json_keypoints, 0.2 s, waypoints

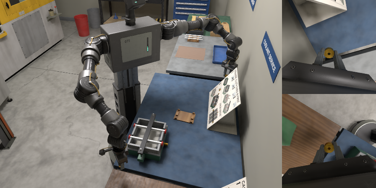R 622 -342 941, 0 0 -100, -100 1 0, 29. L 269 732 972, 0 1 -100, -97 -25 0, 29. Base. Camera 1289 -518 1954, -71 33 -62, 44 90 -3
{"right": {"points": [621.3, -342.1, 1060.5, 646.1, -342.7, 940.6, 597.2, -342.3, 940.4]}, "left": {"points": [268.4, 730.9, 1091.5, 245.1, 725.4, 971.4, 292.5, 737.8, 971.6]}, "base": [0.0, 0.0, 0.000]}

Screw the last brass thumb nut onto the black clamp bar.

{"right": {"points": [618.3, -332.0, 1067.4, 628.4, -329.5, 947.5, 609.2, -335.2, 947.4]}, "left": {"points": [274.5, 707.4, 1145.3, 265.2, 705.3, 1025.2, 284.5, 710.9, 1025.3]}, "base": [-0.2, 0.0, 0.000]}
